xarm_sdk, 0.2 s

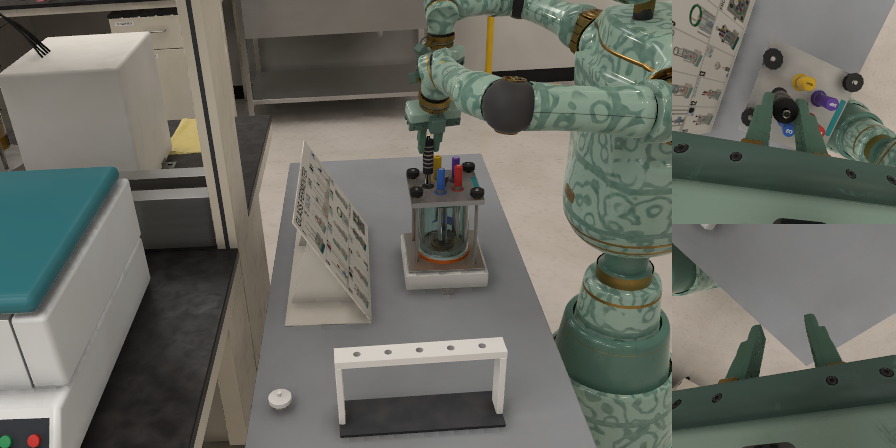R 389 -365 341, 0 0 -100, 88 -48 0, 44. L 451 -67 325, 6 -34 -94, -99 -17 0, 23. Base. Camera 616 1402 982, 3 -87 -50, -100 0 -6
right.set_servo_cartesian([388.9, -365.3, 340.5, 179.9, 0.1, 61.2])
right.set_gripper_position(341)
left.set_servo_cartesian([451.1, -67.4, 324.9, 179.9, -20.3, -80.2])
left.set_gripper_position(176)
base.move(0.0, 0.0, 0.0)

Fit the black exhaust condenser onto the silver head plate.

right.set_servo_cartesian([388.8, -365.6, 340.5, 179.9, 0.1, 61.2])
left.set_servo_cartesian([451.2, -67.3, 321.6, 179.9, -20.3, -80.2])
left.set_gripper_position(0)
base.move(0.0, 0.1, 0.0)
